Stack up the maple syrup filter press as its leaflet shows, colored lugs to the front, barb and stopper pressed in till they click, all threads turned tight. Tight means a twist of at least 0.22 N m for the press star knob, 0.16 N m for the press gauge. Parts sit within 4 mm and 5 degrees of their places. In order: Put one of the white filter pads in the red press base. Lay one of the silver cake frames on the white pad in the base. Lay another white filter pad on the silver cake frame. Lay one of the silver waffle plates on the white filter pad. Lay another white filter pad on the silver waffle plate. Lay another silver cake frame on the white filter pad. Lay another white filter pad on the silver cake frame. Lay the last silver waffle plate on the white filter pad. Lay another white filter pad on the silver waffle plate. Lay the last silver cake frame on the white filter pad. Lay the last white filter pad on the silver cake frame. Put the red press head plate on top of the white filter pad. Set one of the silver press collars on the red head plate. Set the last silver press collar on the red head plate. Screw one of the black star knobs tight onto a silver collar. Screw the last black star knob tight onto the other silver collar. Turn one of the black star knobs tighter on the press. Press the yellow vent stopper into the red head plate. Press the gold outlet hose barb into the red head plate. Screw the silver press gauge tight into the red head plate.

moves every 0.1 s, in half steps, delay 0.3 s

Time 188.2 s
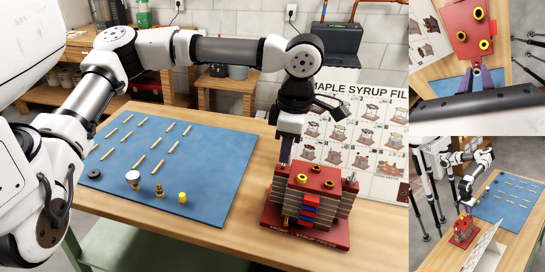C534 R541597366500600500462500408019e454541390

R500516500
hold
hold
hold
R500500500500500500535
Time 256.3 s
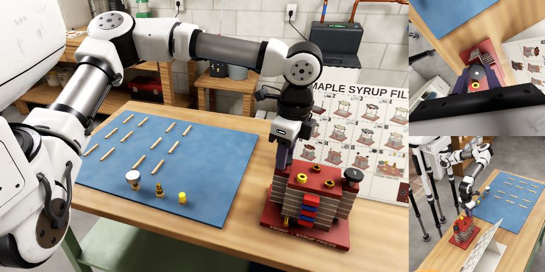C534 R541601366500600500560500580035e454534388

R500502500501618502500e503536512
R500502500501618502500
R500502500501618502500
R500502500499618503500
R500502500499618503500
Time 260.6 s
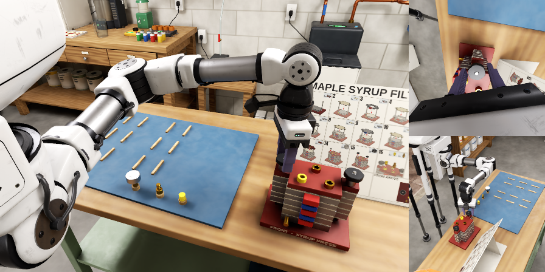C534 R541601366500600500493500600045e457558393

R500500500500382500500
R500500500500382500500
R500500500499382498500
R500500500501382497500
R499500498499382498500
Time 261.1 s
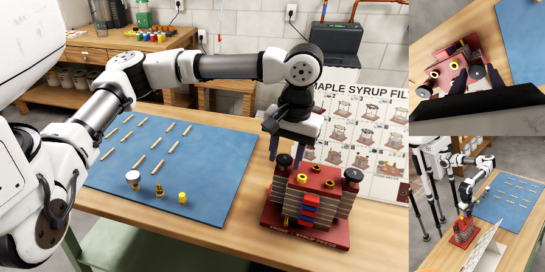C534 R541601366499600500412499547045e456554393

R500500500500382500500e499488498
R500500500500382500500
R500500500499382498500
R499500498501382497500
R500498500502382499500
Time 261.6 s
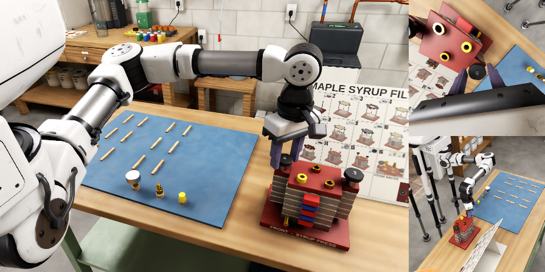C534 R541601366500600500414500449045e455550392

R500498500500382500500
R500500500499380498500
R500500500499380498500
R500500500499382498500
R500498500501382497500
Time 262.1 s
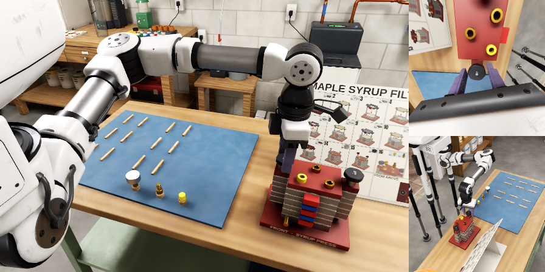C534 R541601366500600500500500400045e455544391

R500500500502382499500e496484495
R500500500500382500500e500502500
R500500500499382498500
R500500500499382498500e500498500
R498498501500382500500e501504502
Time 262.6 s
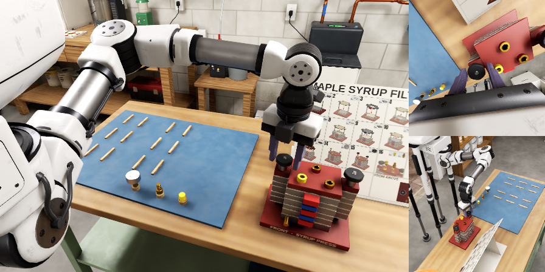C534 R541601366500600500586500448045e454538389

R500500500500382500500
R500500500500382500500
R500500500501386497500
R499500498499422498500
R500500500500466500500
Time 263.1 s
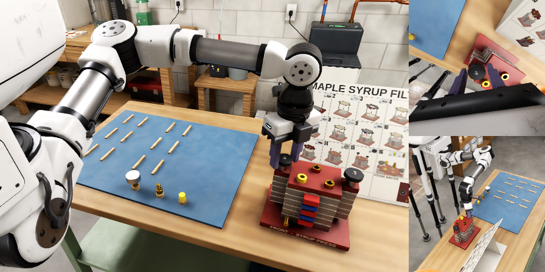C534 R541601366500600500589500546045e454538389

hold
hold
hold
R500500500500500500479
hold
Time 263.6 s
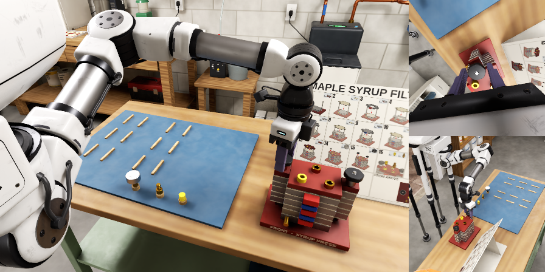C534 R541601366500600500559500580045e454533387

hold
hold
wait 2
R500500500500522500500
R500500500500564500500e498524510
R500500500500600500500
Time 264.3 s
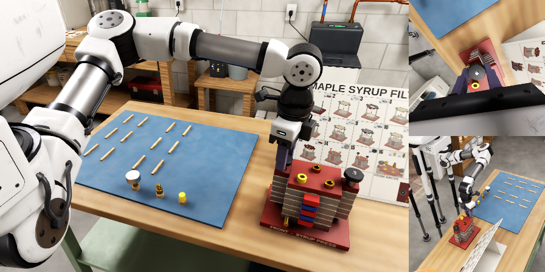C534 R541601366500600500559500580036e454533387

R500500500501616502500
R500500500501618502500
R500500500499618503500
R500500500499618503500
R500500500499618503500e504534509
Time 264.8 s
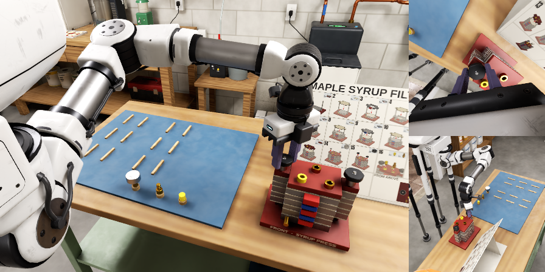C534 R541601366500600500594499534036e454538389

R500500500501618502500
R500500500501618502500
R500502500501618502500
R500502500501618502500
R500502500502618504500
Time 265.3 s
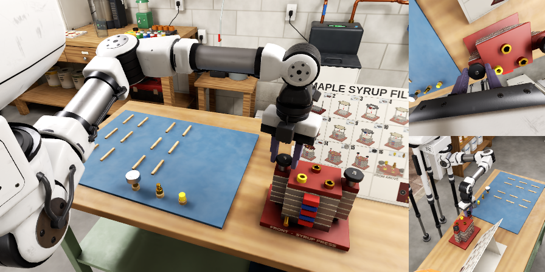C534 R541601366501600500578499438036e454546392

R500502500502618504500
R502502499501618502500
R502502499503620501500e504522503
R501502497502620499500
R501502497500618500500
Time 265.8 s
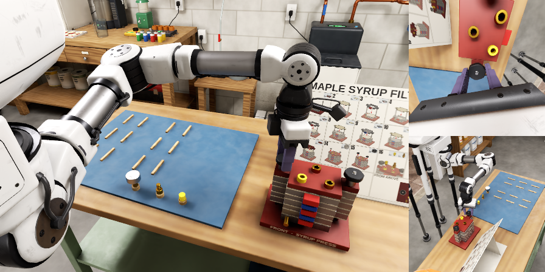C534 R541601366500600499488499401036e455551392

R501502497500618500500
R499502498501618502500
R499502498501620502500
R499502498501620502500e497490499
R499502498499618503500
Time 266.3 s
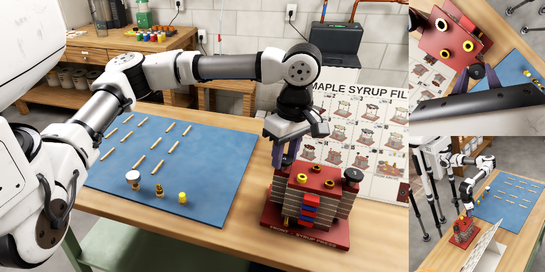C534 R541601366500600500409500459036e456556393

R499502498499618503500
R499502498499618503500
R499502498501620502500
R499502498501618502500
R499502498501618502500
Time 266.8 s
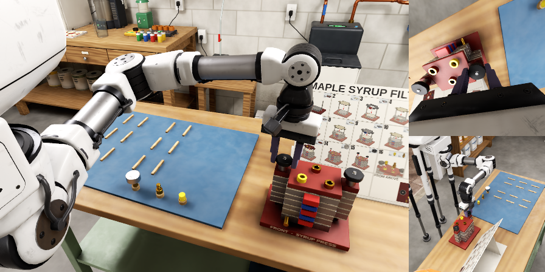C534 R541601366500600500418500557036e456556393

R499502498502598504500
R497502499501556502500
hold
hold
hold
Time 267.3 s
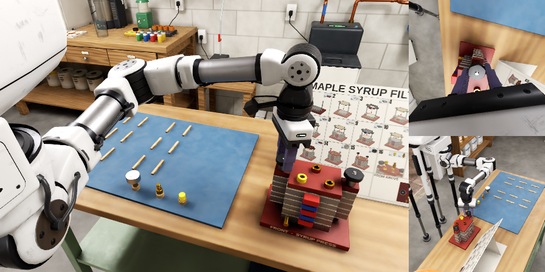C534 R541601366500600499502501600036e456559393

R500500500500500500500
hold
hold
hold
R500500500500500500510
R500500500500500500508
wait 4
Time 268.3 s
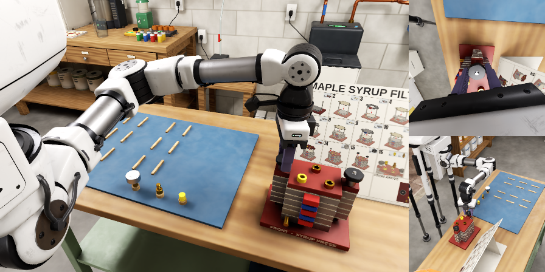C534 R541602366500600499511500599043e457559393

R500500500500486500500
R498500501503446501500
R497502499503408501500
R499502498500388500500
R500502500499384498500
R501500502499384498500
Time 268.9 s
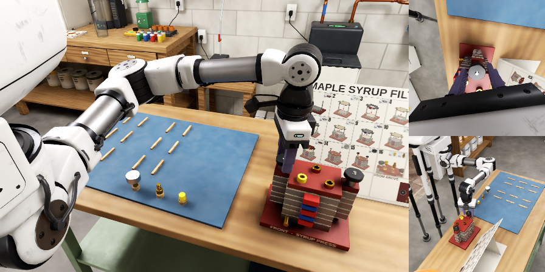C534 R541602366500600500496500600044e456558393

R500498500499384498500
R500498500500384500500
R500500500500386500500
R500500500502386499500
R500500500501384497500
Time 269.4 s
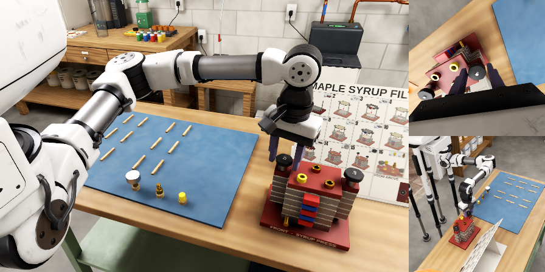C534 R541602366500600500415500552044e456555393

R500500500499384498500e499490498
R500500500499386498500
R500500500499386498500
R500500500500384500500
R500500500500384500500
